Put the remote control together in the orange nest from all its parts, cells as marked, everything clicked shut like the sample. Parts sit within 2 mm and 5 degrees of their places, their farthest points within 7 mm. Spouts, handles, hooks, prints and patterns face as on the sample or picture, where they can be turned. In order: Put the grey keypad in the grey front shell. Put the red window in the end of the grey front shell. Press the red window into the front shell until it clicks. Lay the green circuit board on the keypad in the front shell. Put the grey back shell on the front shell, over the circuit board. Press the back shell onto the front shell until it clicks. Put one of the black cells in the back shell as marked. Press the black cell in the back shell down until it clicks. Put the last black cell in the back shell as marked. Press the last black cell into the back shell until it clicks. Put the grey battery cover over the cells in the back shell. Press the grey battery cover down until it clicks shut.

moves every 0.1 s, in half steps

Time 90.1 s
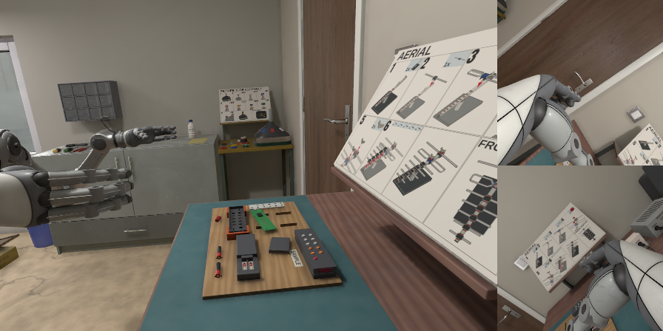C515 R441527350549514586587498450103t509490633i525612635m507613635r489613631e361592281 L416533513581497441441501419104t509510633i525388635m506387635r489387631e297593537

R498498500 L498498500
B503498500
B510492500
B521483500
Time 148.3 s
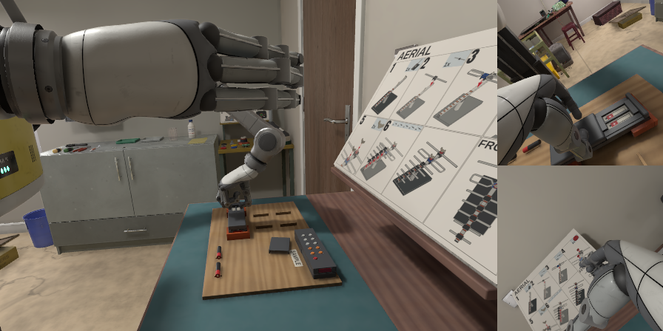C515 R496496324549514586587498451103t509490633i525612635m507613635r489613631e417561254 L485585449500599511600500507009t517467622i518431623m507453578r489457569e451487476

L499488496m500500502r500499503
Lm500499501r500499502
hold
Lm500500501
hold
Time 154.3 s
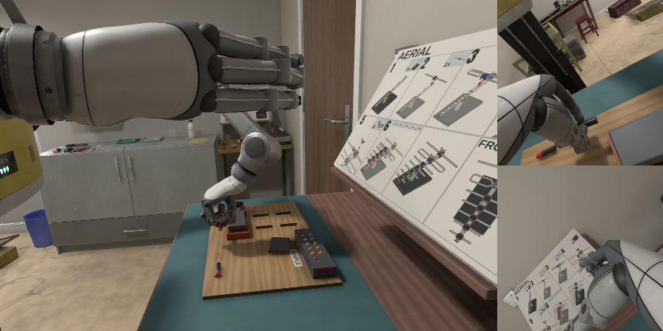C515 R496496324549514586587499451103t509490633i525612635m507613635r489613631e417561254 L476585424498600509599500516000t518459623i520439624m507452568r489454561e454486468

L511492589498498500500
L511496589498498500500
L511498589498500500500
L511500587498500500500
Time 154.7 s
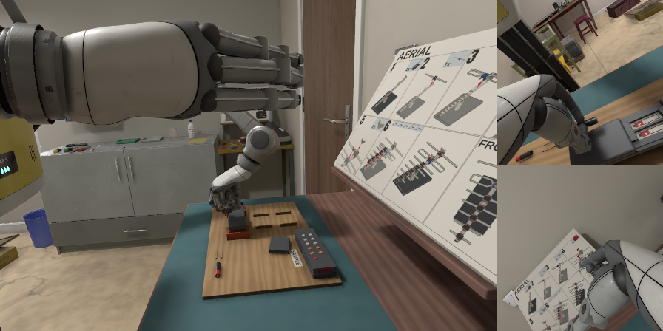C515 R496496324549514586587498451103t509490633i525612635m507613635r489613631e417561254 L479584443498600507599500517000t518459623i520439624m507452568r489454561e450486479

L511502587498498500500
L508506576498498500500
L506508564498500500500
L503510543
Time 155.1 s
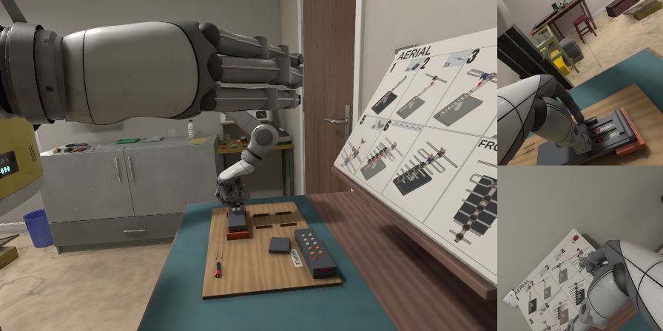C515 R496496324549514586587498451103t509490633i525612635m507613635r489613631e417561254 L482585460498600505598501518000t518459623i520439624m507452568r489454561e446488487

L501512522500500500500
L499506508
L498500502
hold
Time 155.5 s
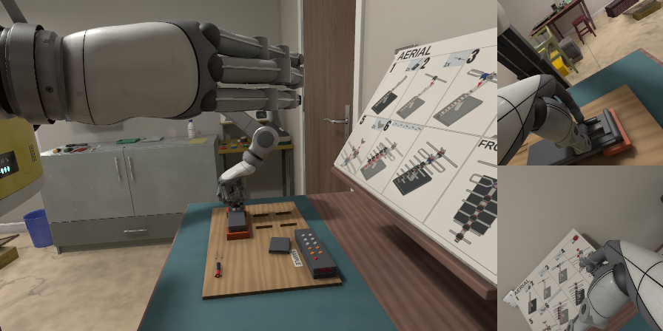C515 R496496324549514586587499451103t509490633i525612635m507613635r489613631e417561254 L482587463498600504598501518000t518459623i520439624m507452568r489454561e445489488

hold
L498504500
L498508500502502498500
L498508502
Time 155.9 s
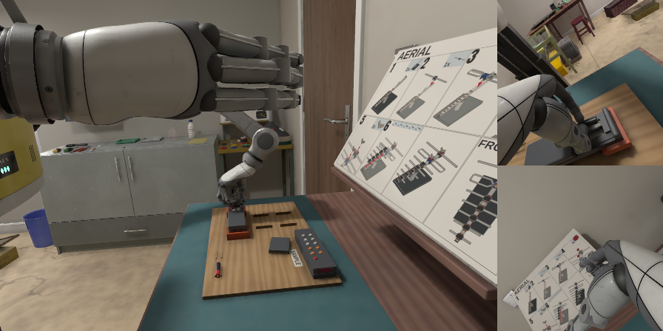C515 R496496324549514586587499451103t509490633i525612635m507613635r489613631e417561254 L482588462499600506599500517000t518459623i520439624m507452568r489454561e446490487

L498504502
L497502504
L497502504502500500500
L498504502514500500500
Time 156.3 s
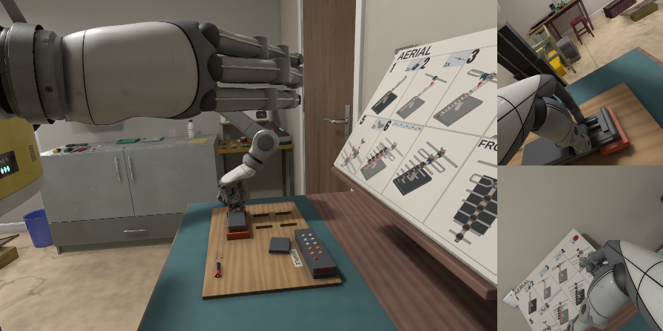C515 R496496324549514586587498451103t509490633i525612635m507613635r489613631e417561254 L482589463498600508599500517000t518459623i520439624m507452568r489454561e446491487

L498506498524500502500e517510470
L499506496518500501500
L496508497t501494498i500507497
Lt500498499i500502499
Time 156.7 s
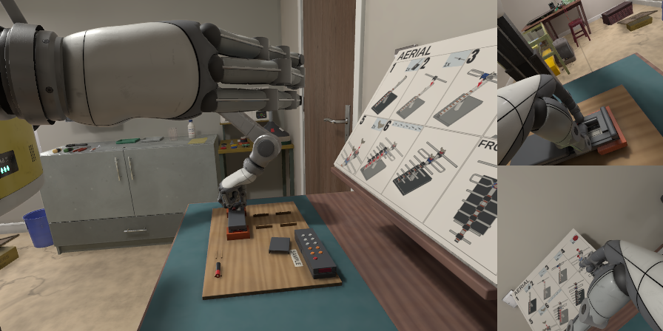C515 R496496324549514586587499451103t509490633i525612635m507613635r489613631e416561254 L482591463498598518599499517000t518459623i519439624m507452568r489454561e448492483

L496502501t500501500i500499500
hold
Lt500501500i500498500
Lt500501500i500498500
Lt500504500i500496500
Lt499505500i500495500
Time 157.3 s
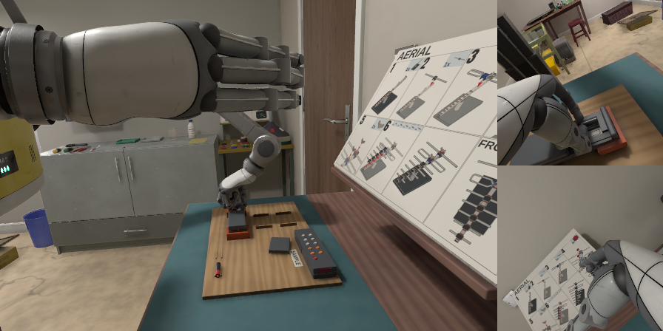C515 R496496324549514586587499451103t509490633i525612635m507613635r489613631e416561254 L482591463498598518599499517001t518461622i520436624m507452568r489454561e448492483

Li500497500
Lt500502500i499500500m500501505r500502504
L496496501t500499500m500502508r500502507
L496484501t500499500m500501509r500503507
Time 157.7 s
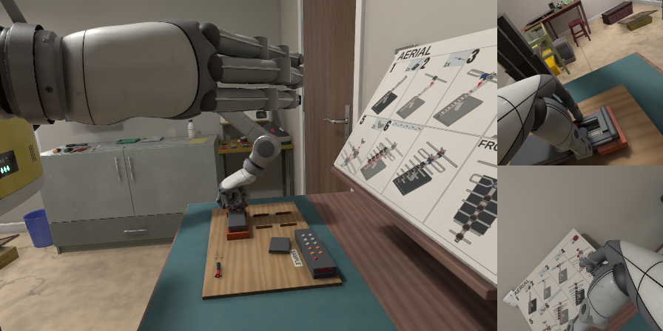C515 R496496324549514586587499451103t509490633i525612635m507613635r489613631e416561254 L482591463498598518599499517005t517464622i519434624m507453572r489456564e448492483

L498472502498500500500i500501500m500500507r500501506
L498474498492502499500r500500504
L496484497486504500500t500498500i500501500m500500503
L496494499488502500500t501495500i500505500
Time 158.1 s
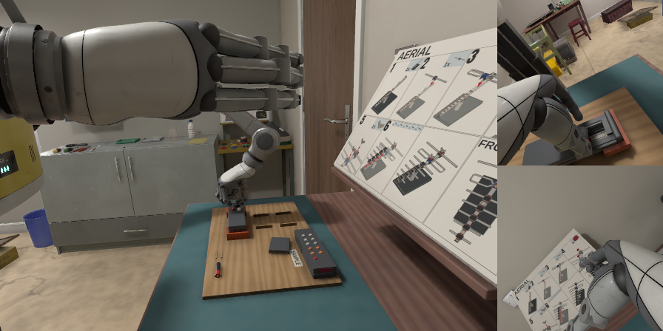C515 R496496324549514586587498451103t509490633i525612635m507613635r489613631e416561254 L482586462498599512599500515004t517463622i519435624m507453579r489457571e447489485

L496498501r500500501
L498498502t501495500i501505500
Lt501495500i501505500
Lt501495500i501505500
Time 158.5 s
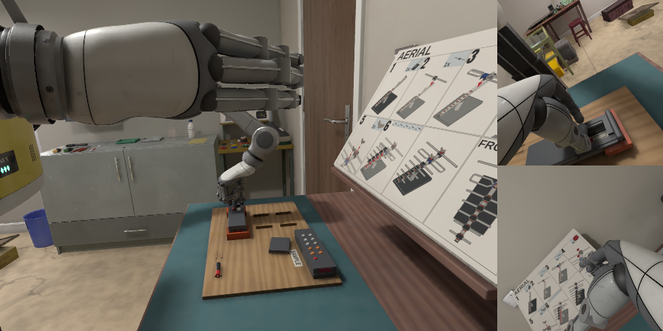C515 R496496324549514586587499451103t509490633i525612635m507613635r489613631e416561254 L482586462498599510599500515000t518457622i520440624m507453580r489457571e446489486

Lt500499500i500503500
Lt500496499i500504498r500500499
L497508506500502500500t500495498i500505497m500500497r500500497
L496516512t501491497i502508496m500500496
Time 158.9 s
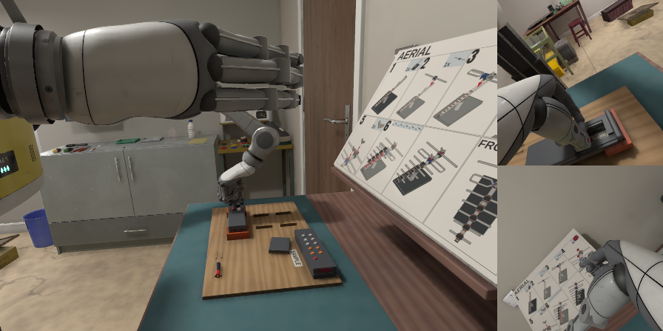C515 R496496324549514586587498451103t509490633i525612635m507613635r489613631e416561254 L482587462498599510599500515000t519455622i519443624m507453579r489456570e446490486

L496518510t500497499i500503499r500500497
L497514504i500503499m500500497r500500497
L496516501t500497499m500500497r500500497
L498522502t500495498i501505497m500499498r500499498
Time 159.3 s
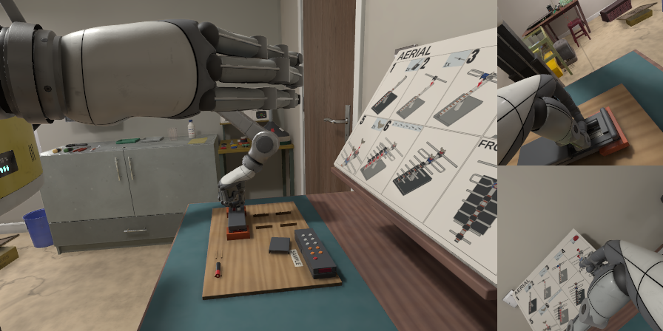C515 R495496324549514586587498451103t509490633i525612635m507613635r489613631e416561254 L482590463498599510599500515000t519454622i519442624m507453575r489456566e446492486

L500524502i501505498
L500522502t500496499m500500501r500499500
L498524502t500496500r500500501
L498526502t500496500
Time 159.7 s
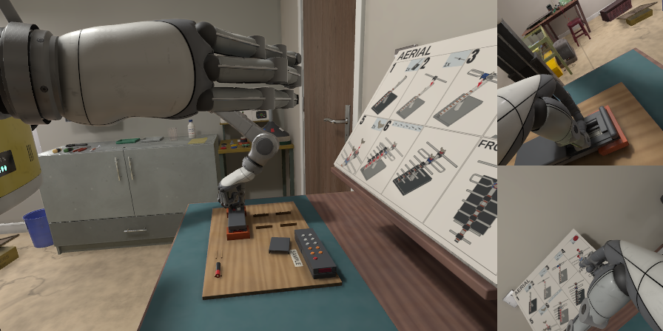C515 R495496324549513586587498451103t509490633i525612635m507613635r489613631e416561255 L482591463499599510599500515000t519454620i520442623m507453574r489455566e447493486

hold
L500522502
L500512502
L500498502
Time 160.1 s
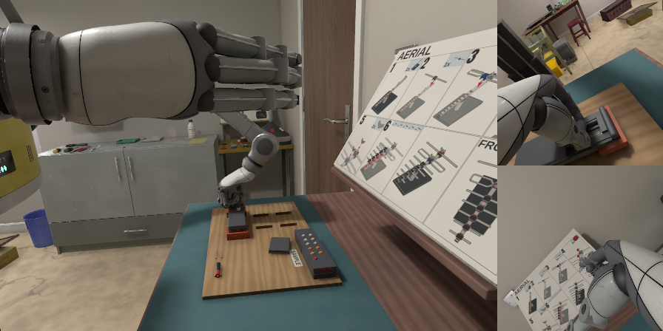C515 R495496324549514586587498451103t509490633i525612635m507613635r489613631e417561255 L482591463498599510599500515000t519453620i520441623m507453575r489456566e447493486

L498488502t499500501i500503499m500500501r500500501
L498480500t499507501i500497499m500500502r500501503
L497472493t498510501i499493500m500501504r500501505
L496470489i499493500
